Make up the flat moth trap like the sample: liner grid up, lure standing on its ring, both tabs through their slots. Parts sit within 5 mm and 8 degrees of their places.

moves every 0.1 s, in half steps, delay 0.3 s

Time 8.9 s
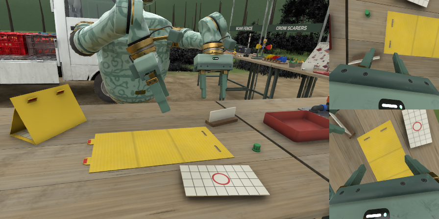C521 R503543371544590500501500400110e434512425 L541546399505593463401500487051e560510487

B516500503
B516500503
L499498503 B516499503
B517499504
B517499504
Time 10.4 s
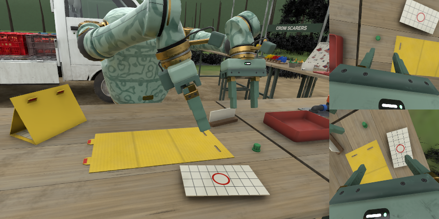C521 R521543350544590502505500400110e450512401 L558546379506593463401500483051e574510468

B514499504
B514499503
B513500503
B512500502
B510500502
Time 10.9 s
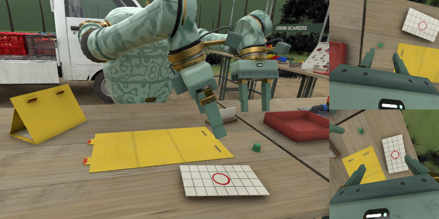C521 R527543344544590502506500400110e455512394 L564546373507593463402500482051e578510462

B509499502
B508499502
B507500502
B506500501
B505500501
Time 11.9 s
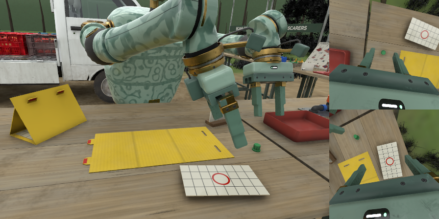C521 R532544338544590503507500400110e460512387 L569546368507593463402500481051e582510457

R500502500 L500502500
R500514500e492506491 L500514500e506502498
R500532500e482520481 L500532500e517510496
R499550498501500502500e475532473 L502550499503500501500e523522494
R501556497e474540472 L502558499e524532493
R500552500e474542472 L501550502e526534495
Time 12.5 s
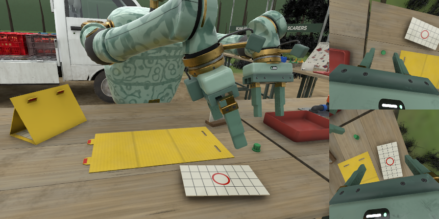C521 R532546338544590503507500400110e458513386 L569548368507593463402500481051e583511457

R499542503e475540473 L499542503e526532495
R498534504e475534473 L498534504e526526495
R498522504e476528475 L498522504498500501500e526520495
R498504504499500498500e483508485 L499504503497500499500e516504499
Re491494497 L499494503
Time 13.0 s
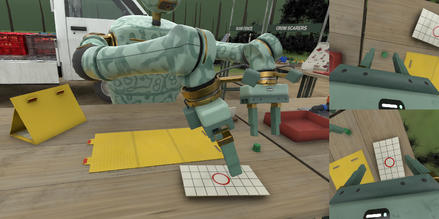C521 R532559337543590503507500400110e452524378 L569562368507593464402500481051e590520455

R498490504 L498492504
hold
hold
R504518485504500499500 L493514504
R507530471504502499500 L487524509503500501500
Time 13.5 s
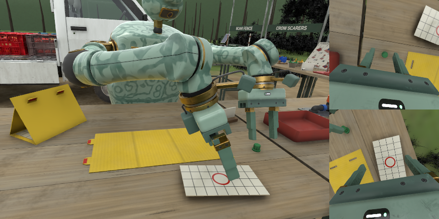C521 R532560338544590502507499400110e449524376 L568563368507592463402500481051e592520455

R506544477 L489534505
R502544492500500500500 L494532502
R498526501500500500500 L497518502
R498508501
hold
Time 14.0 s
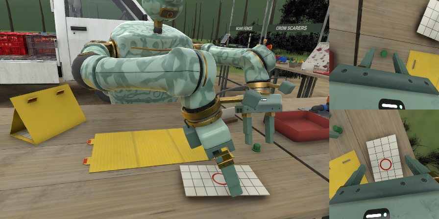C521 R533568333544590504506502400110e454528377 L567569369507593464402500481051e592523454

R500498500500500500478 L499500503500500500463
hold
L500498500
R499498503
L498498501
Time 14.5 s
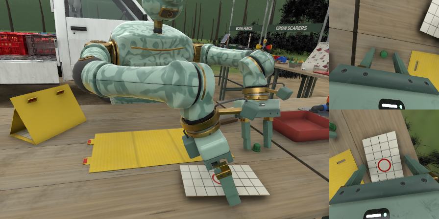C521 R533570333544590505506502400089e455528377 L567570369507593464402500481024e592524455

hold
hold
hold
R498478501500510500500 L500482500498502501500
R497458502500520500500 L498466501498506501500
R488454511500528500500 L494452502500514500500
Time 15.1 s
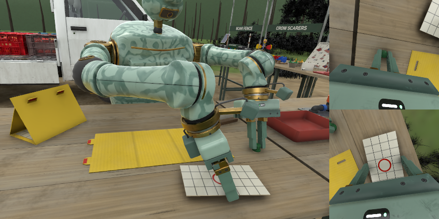C521 R533570334544590505506502400089e454528377 L567570369507593464402500481016e592524455

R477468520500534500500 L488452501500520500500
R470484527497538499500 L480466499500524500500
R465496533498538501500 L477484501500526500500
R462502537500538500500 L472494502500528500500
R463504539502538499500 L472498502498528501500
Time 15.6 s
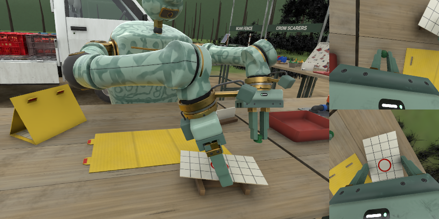C521 R530562336544590495484502401089e444526376 L565561369503593463400500492016e592519455

R463504539500538500500 L472498502498528501500
R462504537501538502500 L475498502498526501500
R462504537501538502500 L472498502500526500500
R461504536500538500500 L472500502500526500500
R462502537500538500500 L472498502500528500500
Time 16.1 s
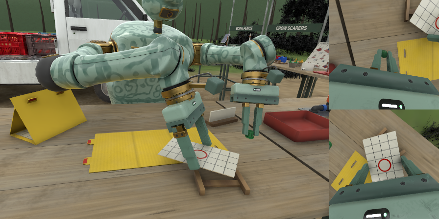C521 R521563345539590479451501413089e430528375 L558560369493593463401500517016e591519454

R461502538500538500500 L473498503498528501500
R461502538500540500500 L473498503498526501500
R461504538501540502500 L473500503501526502500
R461504538501538502500 L475498502501524502500
R461502538501538502500 L478498503500522500500
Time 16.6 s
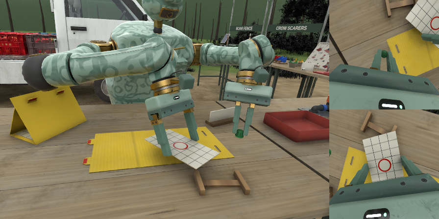C521 R510564355529590467424501435089e423527376 L551560369484592465408500540016e590520453

R461502538500538500500 L482498502498518501500
R462504537498536501500 L487498502498514501500
R470502530499528503500
R478500522501520502500e500482500
R487500513500512500500
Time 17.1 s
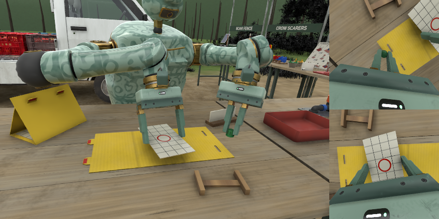C521 R500565365516590459406501465089e421525377 L546560369477592468418499557016e588520452

hold
hold
hold
R500516500504500499500
R500530500506500498500
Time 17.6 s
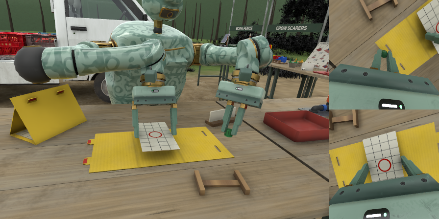C521 R496566368510590457403500477089e421523377 L545560369476592469419499559016e588520451

R498532501
R499524503501498497516
R499512503
R500504500500500500500
hold
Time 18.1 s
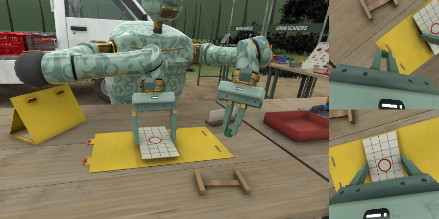C521 R496571368511591460403501477089e420527377 L545560369476592469419499559016e588520451

R500498500
R498476501501494502500
R496456501502486503490
R483454497503476505500
R469472494504470507481
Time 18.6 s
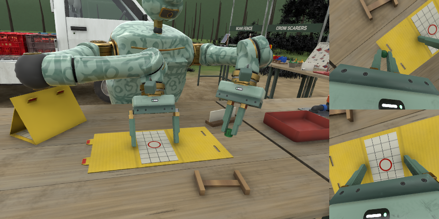C521 R496572368511591460403501477105e420526377 L545560369476592469419499559016e588520451

R457488490506466508500
R454498492507464510489
R454500492507464510500
R454502492506464508489 L496500501
R453502491506464508500 L478500500
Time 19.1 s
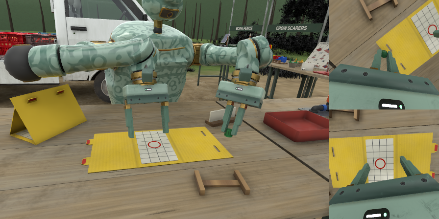C521 R489564367514593466412497454074e409523380 L545560369476592469419499559016e588520451

R453502491507464510490 L458502502
R453502491507466510500 L433502501
R453502491507466510489 L415504502
R451502492507464510500 L406504503
R451502492507464510491 L406504503
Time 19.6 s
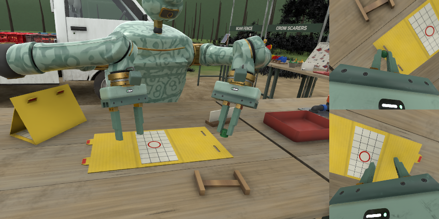C521 R477565364516596477432494427053e397523385 L539560369476592469419499559016e584520449

R453502491507464510500 L406504503
R453502491507464510494 L405504501
R456502491506464508500 L407504502
R459502493506464508495 L413504500
R466504496505464511500 L429502502
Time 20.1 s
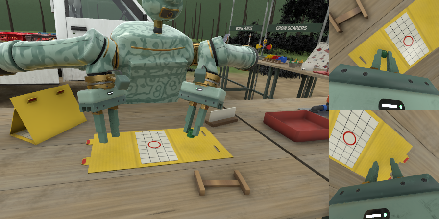C521 R465566361514598487459494409026e389522390 L515562369477592469419499559016e570520442

R472504497505464511500 L451502502
R476504497507464510500 L475500502
R477506498507464510500
R480506499506466508500 L498498501
R482506498506466508500
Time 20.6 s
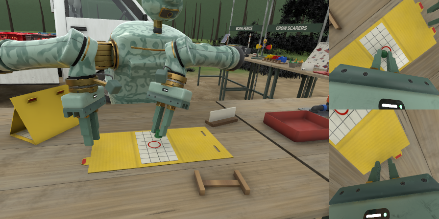C521 R456567360508600496492497400022e387522392 L497563369477592469419499559016e559520438

R484504498504472507500
R490502499502480506500
R493500500501490504500
hold
hold
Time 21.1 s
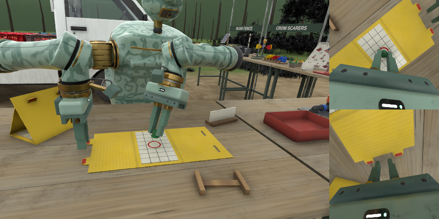C521 R451569359502600502520502402022e387521392 L496563369477592469419499559016e559520438

hold
L498514501501500497500
L496528501
L494530502502500499500
L498522501502500499524
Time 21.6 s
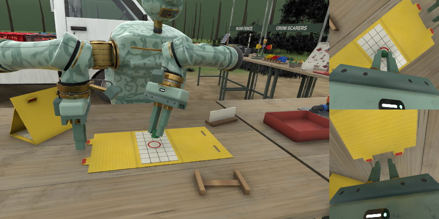C521 R451569359500600502523502403022e388521392 L496564369477592469419499559016e559521438

L501512502
hold
hold
L500494500
L504474502502504499500
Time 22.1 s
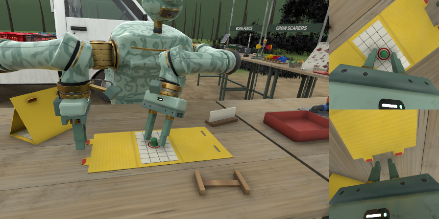C521 R451569359500600502523502403022e388521392 L496570369478593470419500559040e558523437

L516456506502510496495
L552462513506520491500e526476507
L587482521510528486495
L606498525512532485500
L610504528512532485496
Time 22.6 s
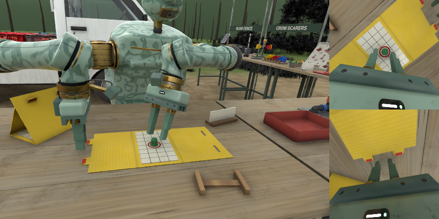C521 R450569359500600502523502403022e388521392 L500563370479594474424501565035e560519438

L611504529512534485500
L610506528512534485500
L602506526511534483500
L590508524511532483496
L574510520513532484500
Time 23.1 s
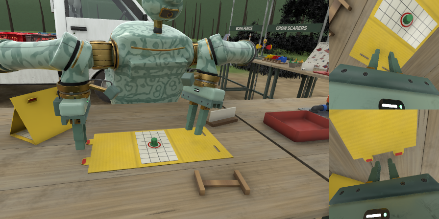C521 R450569359500600502523502403022e388521392 L528564377486598488446503584026e575514444

L560510518512530485500
L542508513508526487500
L527506508505520489500
L512504504
L504500502
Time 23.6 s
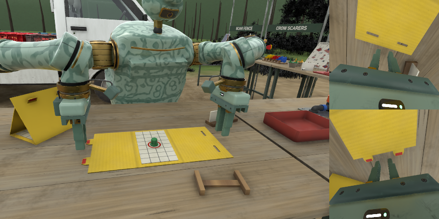C521 R451569359500600502523502403022e388521392 L546566382497600499472500596022e579511447

L501498502502500499500
hold
hold
R504512502498496504500 L493514500499504496500
R507526503496492508500 L486528497500508493500
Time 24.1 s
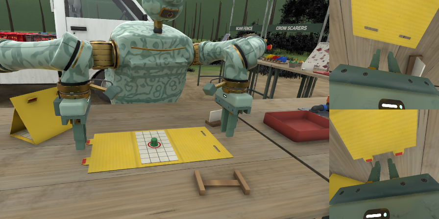C521 R451569359500600502523502403022e388521392 L548567382500600501476499597022e578510447

R508528502496490508500 L486530497500510493500
R508520502497492507500 L491520497499508496500
R505508504 L494508499501504497500
R505508504 L494504499
R509508503 L490504499
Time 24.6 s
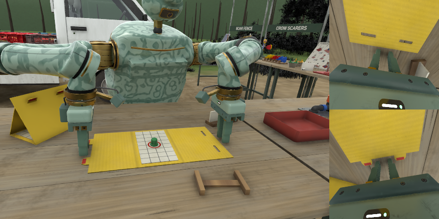C521 R452573359495600499528501404022e390522390 L546572381504600501482500598021e576512445

R512506504 L487504499
R512504504 L489502498
R508502502501498497500 L493500497498502501500
R506498501488496496500 L497496499486502497500
R506494501474496493500 L497492499472502495500
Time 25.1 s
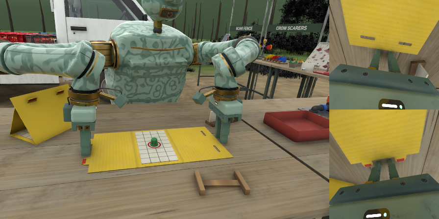C521 R453573359494600499528501404021e391522389 L544572381505600501482500598021e574512444

R505492504464496490500 L496488501465502495500
R505492504466500489500 L494488502463502496500
R503492505478510488500 L492488503474490501500
R503492505493522490500 L492488503487478506500
R505488504513518494500 L493484500509482511500
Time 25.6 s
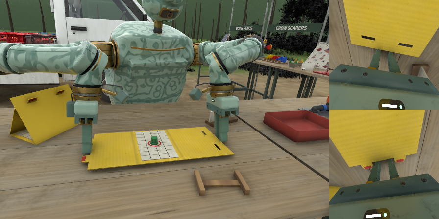C521 R453572359499597477529479407021e386523393 L545570381511597479483522596021e582510449

R507482503529508500500 L492476498527492511500
R508476502537502502500 L489466498535498513500
R511472502537500502500e532478476 L484462498534500515500
R514468503526494492500 L481458496519506521500
R518466505514490481500 L476458497504512524500
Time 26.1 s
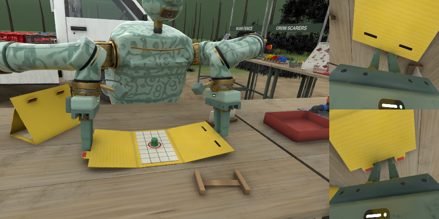C521 R454569360498599490518490402021e388522391 L544566381507599491471511595021e578508447

R521466506507492474500 L473458496495508528500
R521472506507496474500 L471464496495504528500
R515482504505500482500 L479478497496500519500
R507494503502500492500
R504498502
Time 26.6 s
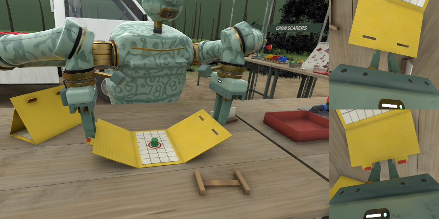C521 R458561360513599504523501403021e388520391 L539555380486599497476500597022e577507447

hold
R504496502501500497500 L498498501500500500500
R518486505502500492500 L491492497501500497500
R533472507503502486500 L481484493501500494500
R543466510 L466474492
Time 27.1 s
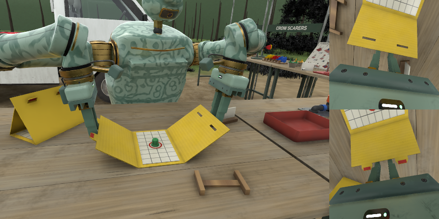C521 R459560361517599505523501403022e388520392 L538554380483598496476500597022e577507447

R546468510500500500500 L454466490
R546472510499500506500 L442464486498500504500
R546478510497500509500 L434468484495500511500
R537486509497500509500 L428480486494500521500
R532490508498500508500 L428492486495500528500
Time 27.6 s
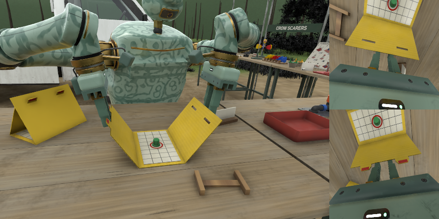C521 R469553363520598506523501403022e394517387 L528548377484599496476500597022e567503444

R523494506499500503500 L438510486492500532500
R521498506501500494500 L450524490492500532500
R527500508503500483500 L467528493491500530500e531562499
R530502509505500475500 L479524497493500526500
R519500507504500481500 L490516499497500517500
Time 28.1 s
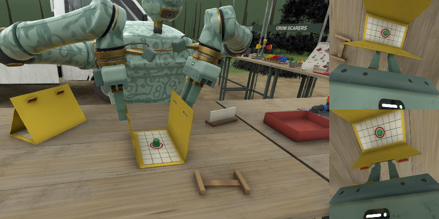C521 R477551365516599505523501403022e402515383 L512548373462592491476500597022e565510441

hold
R501498502
hold
hold
hold
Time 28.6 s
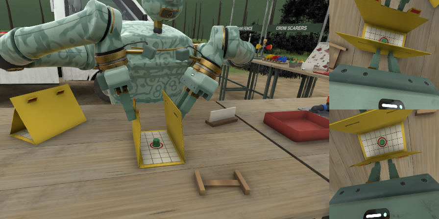C521 R481551366528596507523501403022e400518384 L509551372451587488476500597022e569518441

hold
R500500500
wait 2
R499500503
hold
R508502504502500492500 L498502501499500506500
R524504508506500477500 L498506501496500515500
R536510510508500466500 L497508502494500521500
R536516510509500463500 L496506501494500523500
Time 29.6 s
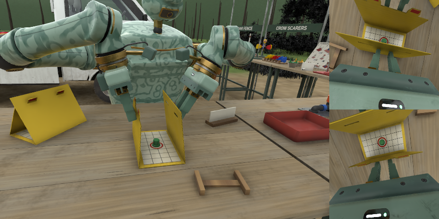C521 R481551366528596507523501403022e400518384 L509551372451586488476500597022e570518441

R529522507509502463500 L493502500494502523500
R522524507508502466500 L491500501494502523500
R516522506506500469500 L490500499496500519500
R513522506505500475500 L490502499497500514500
R508516504504500481500 L491502501
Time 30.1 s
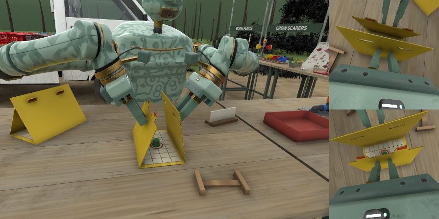C521 R489555367555583514522501403022e394527387 L509553372436575484477501597022e576528444

R502508503 L496500501499500503500
hold
hold
L497496499499500503500
R497498499 L493494500499500506500
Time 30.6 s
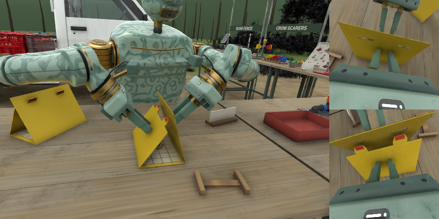C521 R491559368568572516522501403022e390531390 L507553372430569483477500597022e576531444

R497500499501500497500 L493494500497500507500
L493496500497500507500
L493498500499500506500
L493500500499500506500
L493500500499500506500
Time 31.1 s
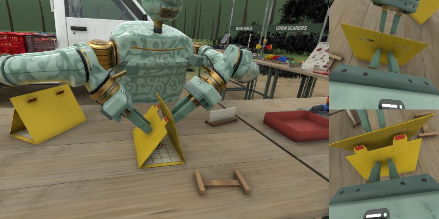C521 R491560368568571516522501403022e390531390 L506552371427566482477501597022e576533445

R498498501 L493502500499500506500
R497498502 L490502499499500506500
R497498502 L491502501
R498498501 L496500501499500503500
L498500501
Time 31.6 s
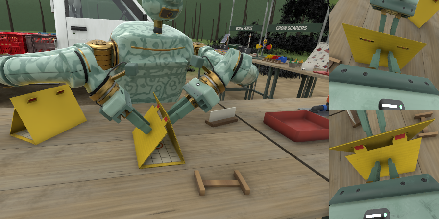C521 R491559368568571516522501403022e389531391 L504553371424562482477500597022e576536445

hold
hold
R498498501 L496500501
R496498501 L492502498
R496496501 L489504498
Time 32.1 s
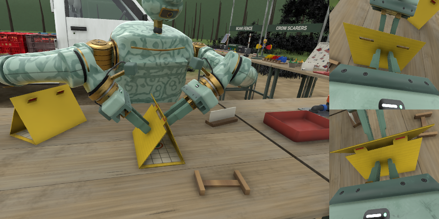C521 R491559368568571516522501403021e389531391 L504553371423561481477500597022e576536445

L487506499
L487506499
L486508500
L486508500
L486508500
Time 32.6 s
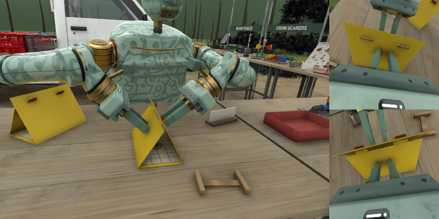C521 R490559368568571516522501402022e389530391 L502554370423561481476500597022e574537444

R507502503
hold
L496502501
R506502501 L502498503
R504502502 L508496504
R501500502 L512492504
L509492503
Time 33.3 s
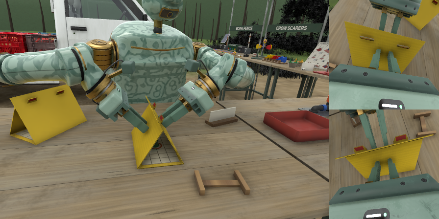C521 R489559368568571516522501402022e389530391 L501554370423561481477500597022e574537444

hold
hold
hold
R479488494494502506504 L522488504499496491504
R456476488490506514513 L544478509499492481513
